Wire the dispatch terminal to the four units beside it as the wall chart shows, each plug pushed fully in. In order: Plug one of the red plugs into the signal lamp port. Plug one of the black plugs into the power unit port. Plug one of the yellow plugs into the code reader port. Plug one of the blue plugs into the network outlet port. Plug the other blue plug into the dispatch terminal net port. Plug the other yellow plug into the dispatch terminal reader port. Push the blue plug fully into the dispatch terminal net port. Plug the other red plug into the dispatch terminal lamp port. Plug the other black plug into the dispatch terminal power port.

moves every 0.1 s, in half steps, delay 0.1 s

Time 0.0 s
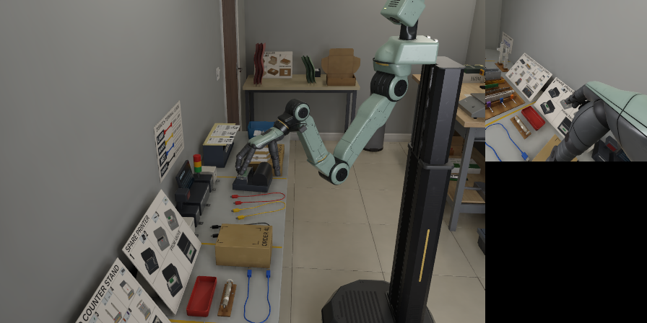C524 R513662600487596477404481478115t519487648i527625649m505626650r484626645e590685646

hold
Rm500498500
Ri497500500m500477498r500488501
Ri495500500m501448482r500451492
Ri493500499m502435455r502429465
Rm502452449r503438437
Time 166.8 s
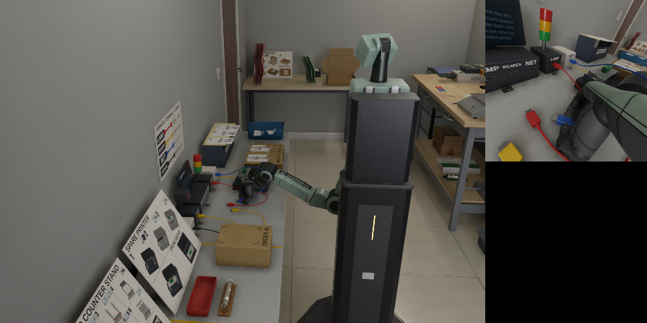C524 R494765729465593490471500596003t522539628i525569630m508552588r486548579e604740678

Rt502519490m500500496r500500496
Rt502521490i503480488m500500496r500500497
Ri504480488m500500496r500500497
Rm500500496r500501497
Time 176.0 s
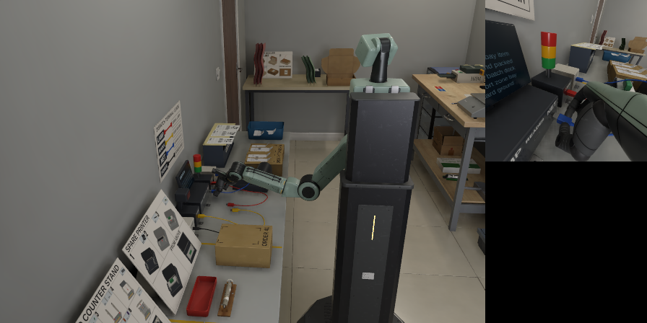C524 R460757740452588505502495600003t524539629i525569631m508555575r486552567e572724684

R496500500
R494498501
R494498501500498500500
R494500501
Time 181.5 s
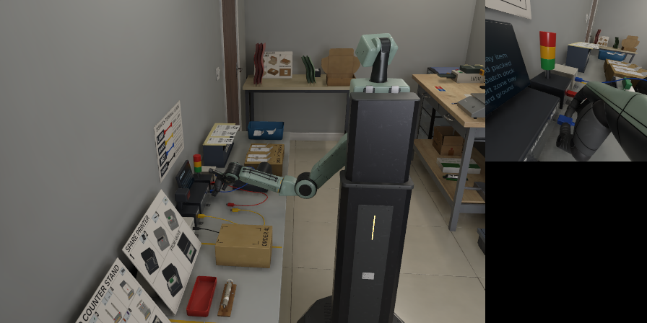C524 R457757740453588508508495600003t522540629i524569631m508555575r486552567e569721684

R485498501
R484498500
R486496499
R486498499
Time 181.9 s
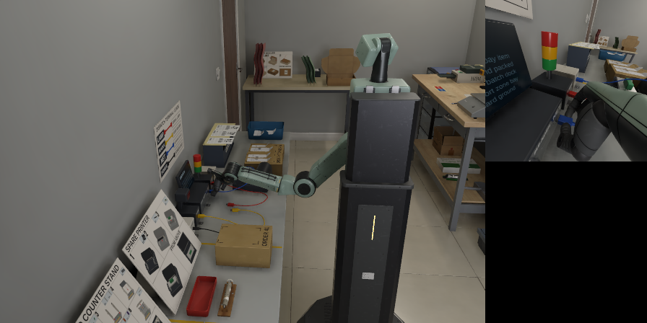C524 R456757741453588508509495600003t521540628i524569631m508555575r486552567e567720684

R486500499
R486498499
R484496500
R483498498
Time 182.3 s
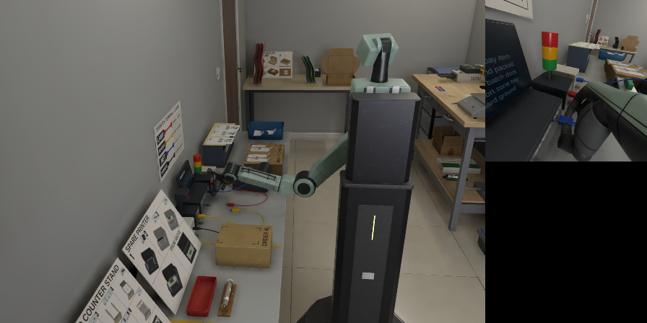C524 R456757741453588508509495600003t520540628i524569631m508555575r486552567e567719684

R483500498
R481498499
R481496499
R479498500
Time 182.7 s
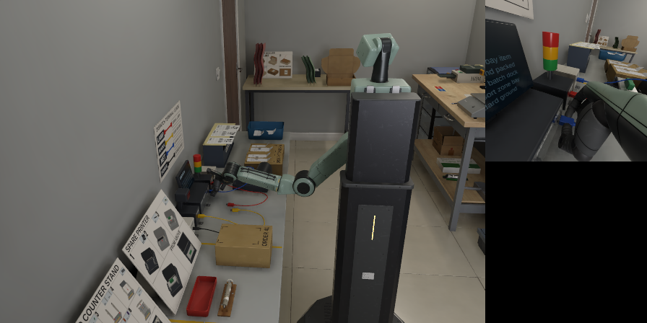C524 R455757741453588508509495600003t519540628i524569631m508555575r486552567e566719685

R479498500
hold
hold
R490498499
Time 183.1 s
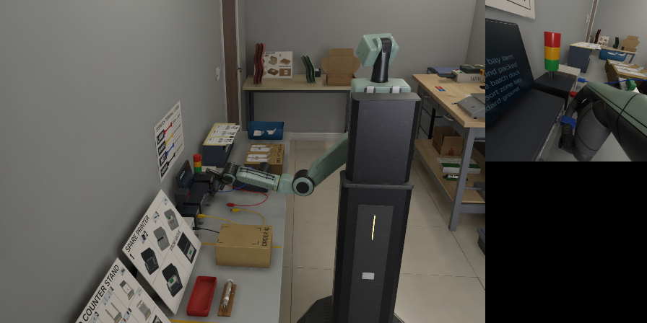C524 R454757741453588508509495600003t519540628i524569631m508555575r486552567e565718685

R496498500
R499498498
R501498497
hold
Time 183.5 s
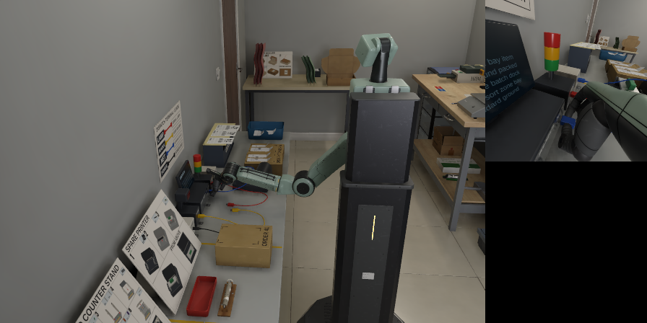C524 R455757741452588508508495600003t520540628i524569631m508555575r486552567e566719684

R500500500
hold
hold
Rt502511495i502489494
Rt500501500i500499500
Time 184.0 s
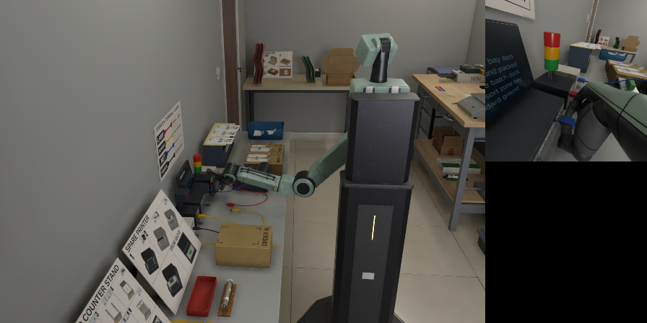C524 R455757741453588508508495600003t520540628i524569631m508555575r486552567e566719684

Rt500499500i500501500
hold
Rt501499500i500501500
hold
R504500500t501499500
R514500497i500500499
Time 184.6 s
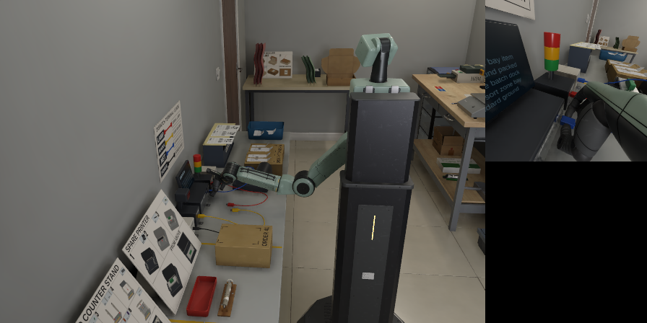C524 R455757741453588508508495600006t521538629i524571631m508555575r486552567e567719684

R517500498t500499499
Ri500500499
hold
Rt500501500
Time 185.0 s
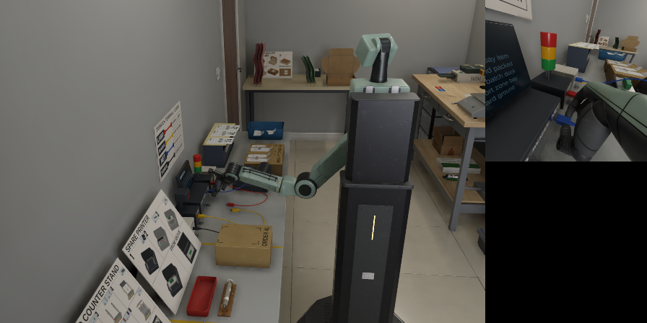C524 R457757740453588508508495600007t521537628i524571630m508555575r486552567e568721684

Rt502502501i500502500m500498514r500496513
Rt502501500i500500499r500496512
Rt501503499i500498499m500499509r500498508
Rt500502500i500501500m500500503r500500503
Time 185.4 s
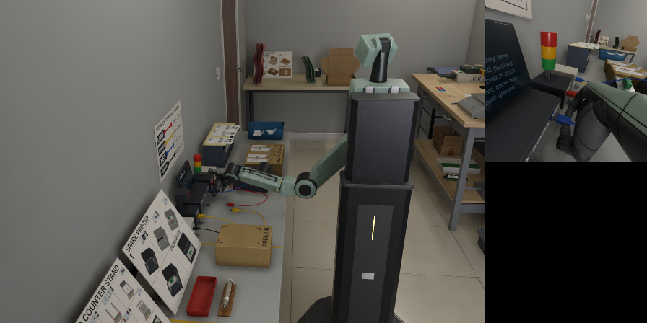C524 R457757740453588508508495600005t522538628i524572630m508552588r487548578e568721684

Rt500500501i500498501m500500502
Rt501507498i501494498m500500501r500500501
Rt502515493i503486493m500500497r500500497
Rt503521488i504482488
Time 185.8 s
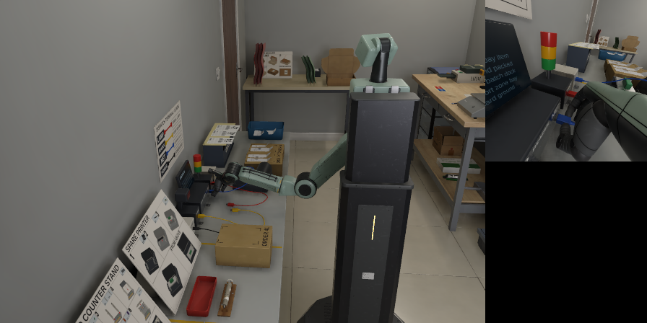C524 R457757740453588508508495600002t522540628i524570630m508552589r487548579e568721684

Rt502520489m500500496r500500496
Rt502521489i503481489m500500496r500500497
Rm500500496r500500497
Rm500500496r500500497
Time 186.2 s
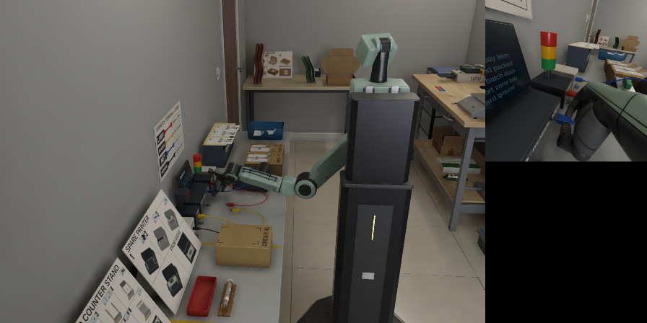C524 R457757740453588508508495600002t522541628i525571630m508552584r487548575e568721684

Rm500500496r500501497
hold
Ri503480488m500500496r500501497
R496498500
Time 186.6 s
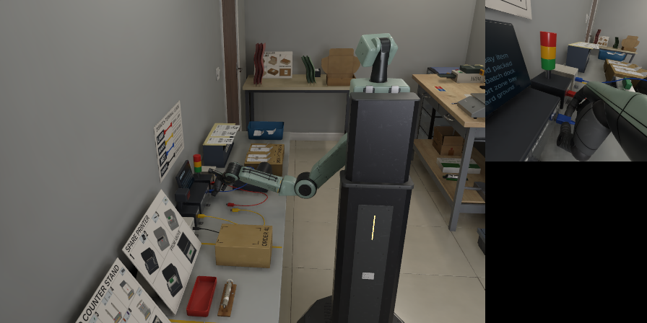C524 R457757740453588508508495600001t522541628i525571631m508552579r487549571e568721684

R493498499m500501498r500501497
R490496499
hold
R488500500t504520489m500501499r500502499
